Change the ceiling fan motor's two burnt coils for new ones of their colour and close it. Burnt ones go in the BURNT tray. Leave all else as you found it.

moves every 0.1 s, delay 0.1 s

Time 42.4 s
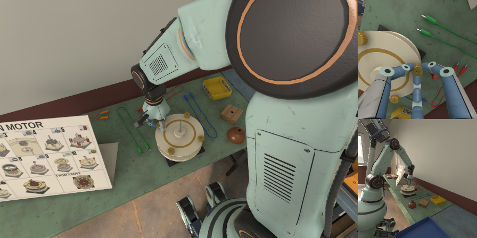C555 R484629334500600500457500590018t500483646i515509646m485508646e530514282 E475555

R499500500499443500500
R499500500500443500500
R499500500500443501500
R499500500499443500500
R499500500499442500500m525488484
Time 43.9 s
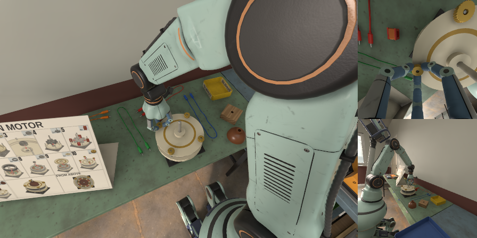C555 R484629335500600500547500412018t500483647i515508646m485509646e530514282 E475555

hold
Rt500510495i487494493m513493493
R500501499499504500500t500501500i499500500m501500500
R500501499500524500500t500498500i502501500m498501500
R500501499500546500500t500496500i503502500m496502500
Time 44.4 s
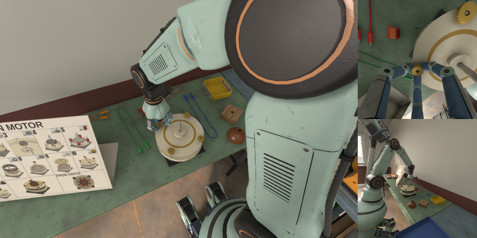C555 R484629335500600500543500410021t500482647i517509647m485509647e530514282 E475555

R500501499500556500500t500494500i504503500m494503500
R500500500500557499500t500494499i504503500
R500500501500557499500t500496500i502502500
R500500501501556500500t500499500m499500500
R500500500501556500500
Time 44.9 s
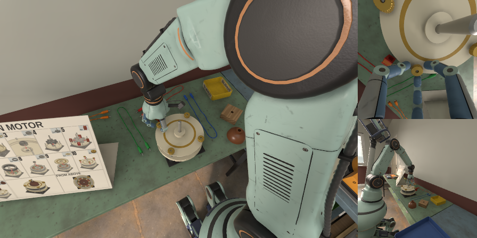C555 R484629334500600500443500418034t500475647i521512647m479513647e530514282 E475555

R500500499500558500500
R500500500500557500500
R500500500500557500500
R500500500500557500500
R500500500500557499500
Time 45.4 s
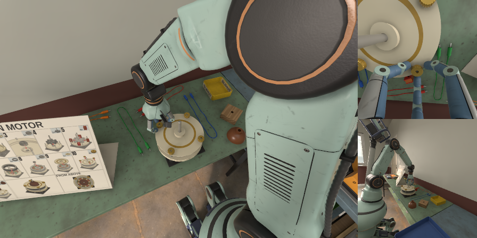C555 R484629334500600500401500512033t500475647i521512647m479512647e530514282 E475555

R500500500500556499500
R500500500500557500500
R500500500501557500500
R500500500501557500500
R500500500500557500500
